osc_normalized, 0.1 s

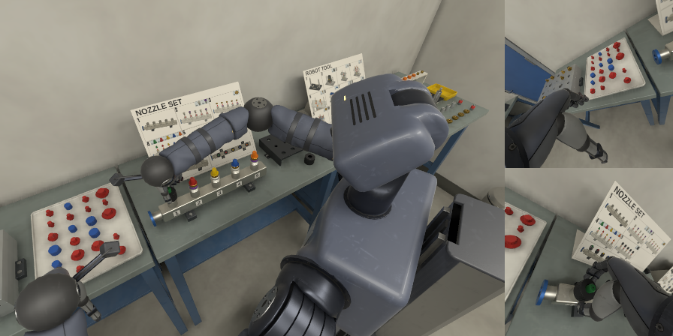R 569 56 124, 0 -1 -100, 73 -68 0, 42, tips 14 16 124, 25 73 126, 6 73 125, -10 43 56, -22 42 51. L 471 390 168, 0 0 -100, -100 0 0, 96, tips 15 12 123, 21 -106 124, 4 -106 125, -13 -107 122, -28 -104 102. Base. Camera 56 359 761, 39 -60 -70, -83 -56 1

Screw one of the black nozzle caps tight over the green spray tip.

[0.000, -0.004, -0.001, 0.005, 0.011, 0.293, -0.06, 0.006, 0.007, 0.004, -0.006, 0.000, 0.003, 0.000, 0.008, 0.003, 0.000, 0.000, 0.000, 0.006, -0.012, 0.001, 0.000, 0.000, 0.000, 0.000, 0.000, 0.000, -1.00, 0.000, 0.000, 0.000, 0.000, 0.000, 0.000, 0.000, 0.000, 0.000, 0.000, 0.000, 0.000, 0.000, 0.000, 0.000, 0.000, 0.000, 0.000]
